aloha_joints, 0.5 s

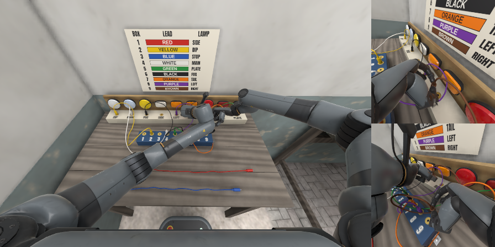R joints 67 62 -81 82 141 -44 -8, 584 -137 109, -46 56 -69, 85 50 -16, 0, tips 14 34 107, 25 57 110, 6 45 63, -14 43 56. L joints 45 -1 -49 62 -16 -86 150, 693 -30 110, 65 -25 -72, -25 -96 11, 1, tips 17 -34 108, 25 -58 109, 6 -45 63, -14 -43 56. Torso joints 739. Base. Head 0 49. Camera 129 -1 631, 66 0 -75, 0 -100 0
[0.784, -0.016, -0.859, 1.088, -0.285, -1.496, 2.616, 0.01, 0.017, -0.034, 0.108, 0.025, -0.058, 0.109, 0.006, -0.045, 0.063, -0.014, -0.043, 0.056, 1.167, 1.088, -1.412, 1.435, 2.466, -0.773, -0.141, 0.00, 0.014, 0.034, 0.107, 0.025, 0.057, 0.110, 0.006, 0.045, 0.063, -0.014, 0.043, 0.056, 0.739, 0.000, 0.000, 0.000, 0.000, 0.850]

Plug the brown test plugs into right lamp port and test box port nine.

[0.774, -0.026, -0.876, 1.013, -0.300, -1.420, 2.659, 0.00, 0.021, -0.047, 0.101, 0.024, -0.044, 0.100, 0.006, -0.045, 0.063, -0.014, -0.043, 0.055, 1.119, 1.070, -1.409, 1.427, 2.461, -0.746, -0.150, 0.00, 0.020, 0.044, 0.103, 0.024, 0.045, 0.102, 0.006, 0.045, 0.062, -0.014, 0.043, 0.056, 0.739, 0.000, 0.000, 0.000, 0.002, 0.850]
